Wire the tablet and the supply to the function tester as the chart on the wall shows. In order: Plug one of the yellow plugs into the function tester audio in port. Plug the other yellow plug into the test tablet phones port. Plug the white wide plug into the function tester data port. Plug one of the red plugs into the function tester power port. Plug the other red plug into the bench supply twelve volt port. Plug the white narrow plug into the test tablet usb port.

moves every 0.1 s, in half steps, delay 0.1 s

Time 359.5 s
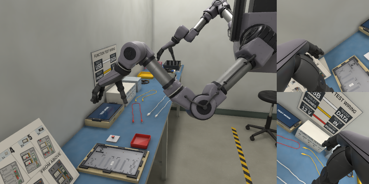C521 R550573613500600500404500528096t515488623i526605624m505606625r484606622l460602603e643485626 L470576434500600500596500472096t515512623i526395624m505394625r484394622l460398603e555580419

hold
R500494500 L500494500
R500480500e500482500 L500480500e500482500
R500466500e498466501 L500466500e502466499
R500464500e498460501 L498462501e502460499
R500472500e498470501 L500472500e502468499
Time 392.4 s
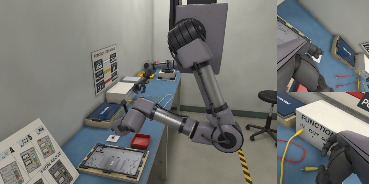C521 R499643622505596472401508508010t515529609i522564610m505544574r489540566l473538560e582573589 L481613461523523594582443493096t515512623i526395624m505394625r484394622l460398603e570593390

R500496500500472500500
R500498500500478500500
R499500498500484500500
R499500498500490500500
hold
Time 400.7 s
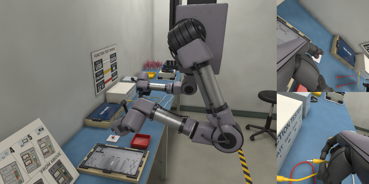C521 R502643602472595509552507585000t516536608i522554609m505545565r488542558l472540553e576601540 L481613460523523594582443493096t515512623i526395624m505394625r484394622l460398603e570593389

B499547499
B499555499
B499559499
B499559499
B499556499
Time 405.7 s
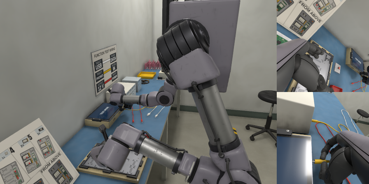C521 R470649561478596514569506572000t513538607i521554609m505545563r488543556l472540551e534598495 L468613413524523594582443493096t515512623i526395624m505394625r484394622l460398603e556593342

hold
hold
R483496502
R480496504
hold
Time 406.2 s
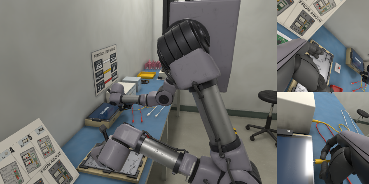C521 R469650561478597514569506572000t512539607i521554609m505545563r488543556l472540551e533597495 L468613413524523594582443493096t515512623i526395624m505394625r484394622l460398603e556593342

R483496502
Rt510516490
hold
hold
R480496501
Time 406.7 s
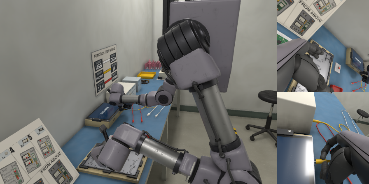C521 R469650561478597514569506572000t512539607i521554609m505545563r488543556l472540551e532597495 L468613413524523594582443493096t515512623i526395624m505394625r484394622l460398603e556593342

R479496502
hold
hold
hold
hold
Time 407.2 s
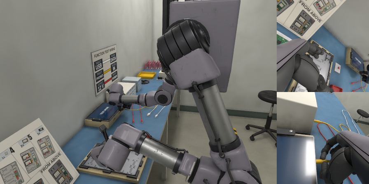C521 R468650561478597514569506572000t512539607i521554609m505545563r488543556l472540551e531597495 L468613413524523594582443493096t515512623i526395624m505394625r484394622l460398603e556593342

R493498499500500500500
R502500499t508513493i499485490
R502500499t503505498i500495497
Rt499500500i500501500
hold
Rt500499500
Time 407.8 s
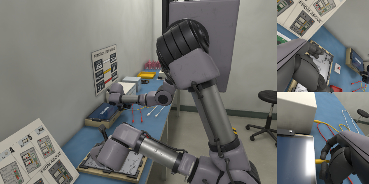C521 R468649561478596514569506572000t512538608i522555610m505545563r488543556l472540551e532597495 L467613413524523594582443493096t515512623i526395624m505394625r484394622l460398603e556593342

Rt501499499i500500499
Rt500497499i500502499
Rt502492501i501507500m500499503r500499503l500499502
Rt503493501i501508500m500500506r500499505l501498505
Rt503496501i501504500m500500506r500499505l501498506
R502496499t502500500m500500506r500499505l500499505
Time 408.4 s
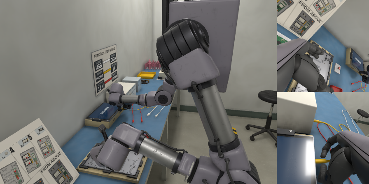C521 R468650561478597514569506572007t513531608i522562609m505544566r488542559l473539553e532597495 L467613413524523594582443493096t515512623i526395624m505394625r484394622l460398603e556593342

R505484497m500499505r500499504l500499503
R513470495t500498500i500501500r500499504l500500502
R538464487500492500500t500495501i500505501m500500502
R560468477501484502500t500491501i501508501l500500501
R571476471500480504500t500490501i501510500
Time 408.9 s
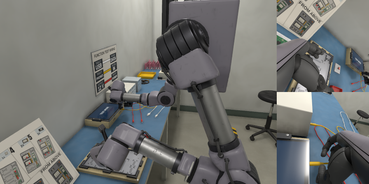C521 R472644560477596513567506574010t515529608i522564609m505543574r489540566l473538559e538599494 L467612413524523594582443493096t515512623i526395624m505394625r484394622l460398603e556593342

R568480471500480504500t500489500i501510500
R557482474501484502500
R544486481501488502500
R528492489501492502500
R517496493500494500500
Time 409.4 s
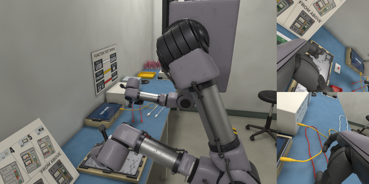C521 R488638552472596510554507584030t515515609i524577610m505543574r489540566l473538559e561602491 L467613413524523594582443493096t515512623i526395624m505394625r484394622l460398603e556593342

R507498496
hold
hold
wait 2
B500496500
B500485500
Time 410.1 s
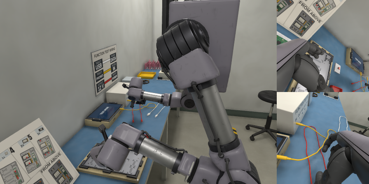C521 R491638552472596509552507585030t515515609i524577610m505543574r489540566l473538559e565602491 L467613413524523594582443493096t515512623i526395624m505394625r484394622l460398603e556593342

B500470500
B500456500
B500447500
B500443500
B500444500
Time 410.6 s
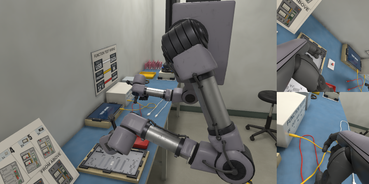C521 R497638571472596509552507585030t515515609i524577610m505543574r489540566l473538559e570602508 L473613433524523594582443493096t515512623i526395624m505394625r484394622l460398603e561593358

B500451499
B500461499
B500474500
hold
hold
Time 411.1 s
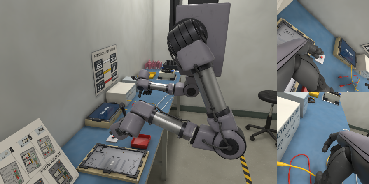C521 R503637593472596510552507585030t515515609i524577610m505543574r489540566l473538559e577601531 L480613454524523594582443493096t515512623i526395624m505394625r484394622l460398603e568593382

hold
hold
hold
hold
hold
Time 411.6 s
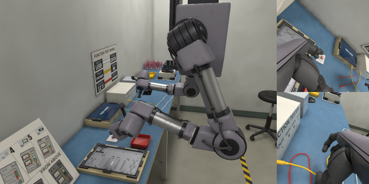C521 R503638592472596509552507585030t515515609i524577610m505543574r489540566l473538559e577602531 L479613453524523594582443493096t515512623i526395624m505394625r484394622l460398603e568593382

hold
hold
R508498485500476500500t501504500i500497500
R515496469500454500500t500507500i499493500
R523496463500446500500t500510500i499490500
